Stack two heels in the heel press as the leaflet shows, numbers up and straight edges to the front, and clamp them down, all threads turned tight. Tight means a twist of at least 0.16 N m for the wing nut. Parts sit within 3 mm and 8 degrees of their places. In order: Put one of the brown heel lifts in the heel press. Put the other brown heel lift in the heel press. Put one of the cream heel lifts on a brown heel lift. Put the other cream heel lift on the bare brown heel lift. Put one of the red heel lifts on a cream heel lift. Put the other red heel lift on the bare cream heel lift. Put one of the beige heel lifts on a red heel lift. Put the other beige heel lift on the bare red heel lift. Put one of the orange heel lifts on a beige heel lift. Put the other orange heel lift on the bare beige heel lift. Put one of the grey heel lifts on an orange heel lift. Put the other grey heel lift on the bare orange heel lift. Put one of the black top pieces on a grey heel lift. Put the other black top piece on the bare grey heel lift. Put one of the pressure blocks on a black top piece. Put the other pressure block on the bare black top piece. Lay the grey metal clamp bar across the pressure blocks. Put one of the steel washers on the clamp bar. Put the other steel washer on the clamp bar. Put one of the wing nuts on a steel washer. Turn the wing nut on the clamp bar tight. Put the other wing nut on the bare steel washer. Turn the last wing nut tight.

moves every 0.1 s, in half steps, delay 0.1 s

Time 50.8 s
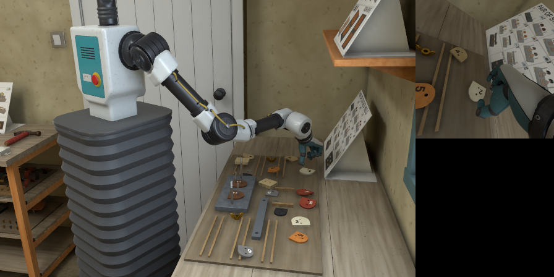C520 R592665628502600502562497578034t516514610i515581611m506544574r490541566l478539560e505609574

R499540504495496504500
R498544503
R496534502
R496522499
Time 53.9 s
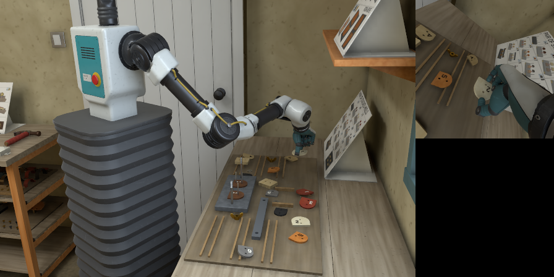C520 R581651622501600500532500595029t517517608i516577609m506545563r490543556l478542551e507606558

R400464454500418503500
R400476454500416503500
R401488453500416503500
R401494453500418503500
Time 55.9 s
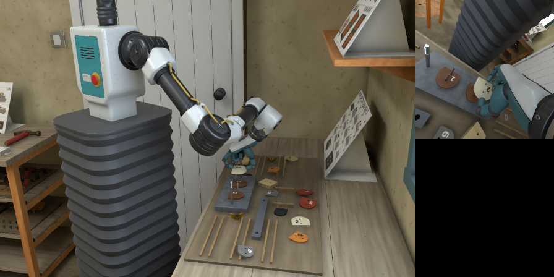C520 R524656594500600500403500522029t516517608i516577609m506545563r490543556l478542551e498600533

hold
hold
R498498503
hold
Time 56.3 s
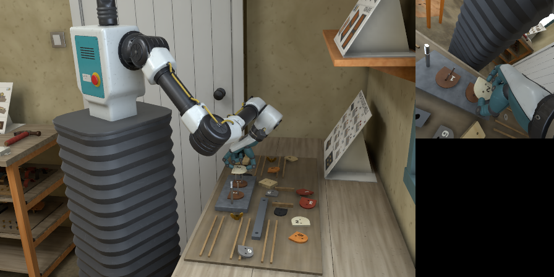C520 R524656595500600500403500522029t517517608i516577609m506545563r490543556l478542551e498600533

R499498502
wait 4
R500496500498498499500
R500496500498496499500
R499500502
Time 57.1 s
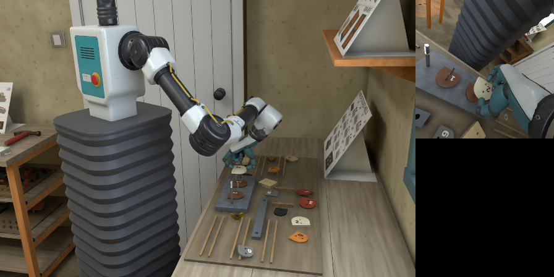C520 R524656594500600500402500522029t517517608i516577609m506545563r490543556l478542551e498601534

R499504502
R499506502
R499508502
R499508502
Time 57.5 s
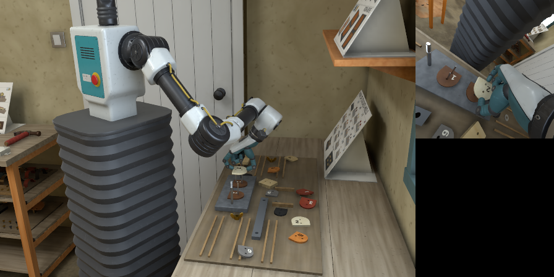C520 R524657594500600500402500521029t517517608i516577609m506545563r490543556l478542551e497602535

R499510502
R499516502
R499520502
R499524502
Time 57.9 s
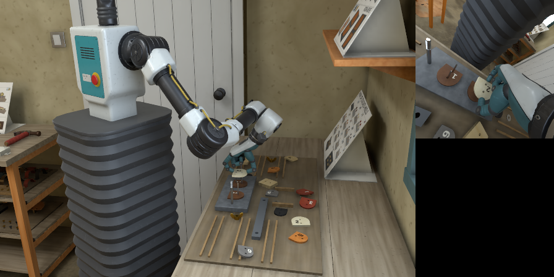C520 R524661594500600500402500521029t517517608i516577609m506545563r490543556l478542551e495605537

R499524502
R499524502
R499522502
R499516502
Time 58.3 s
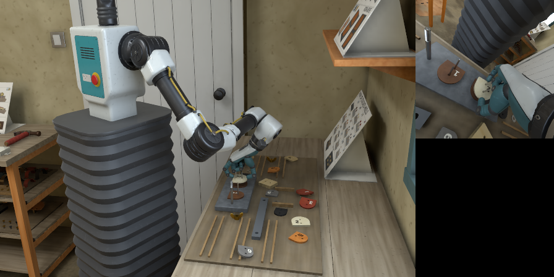C520 R524666594500600500402500521029t517517608i516577609m506545563r490543556l478542551e493608539

R499508502
hold
hold
hold
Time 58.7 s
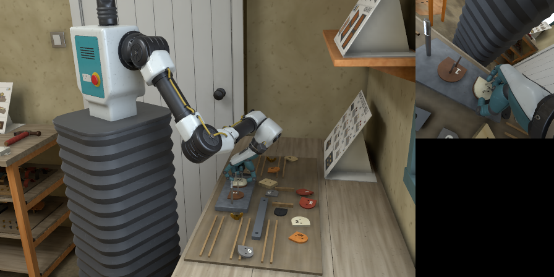C520 R524668594500600500402500521029t517517608i516577609m506545563r490543556l478542551e491610541

Rt499502500i500498500
Rt499500500i500499500
R499496502t500499501i500500501
R499492502
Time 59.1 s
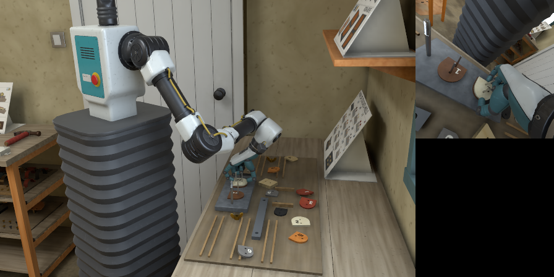C520 R524668594500600500402500521029t516517608i516577609m506545563r490543556l478542551e491610541

R497488500
R497484500t500499500i500501500m500499505r500499502l501498502
R499472502i500502500m500499506r500498506l500499503
R500458503t499499500m500500506r500499504l501498505
